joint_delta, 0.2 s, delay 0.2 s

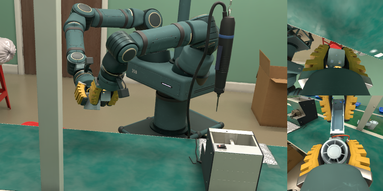R joints 7 78 46 75 15 13 73, 664 225 125, 26 90 -34, 96 -20 22, 51. L joints 33 60 50 51 141 -82 72, 692 306 165, 2 -39 -92, 93 -33 16, 27. Torso joints 7. Camera 1327 1143 615, -64 -67 -38, -74 67 7

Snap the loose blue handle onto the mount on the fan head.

R500500500500500500500490 L518505502514505516500478
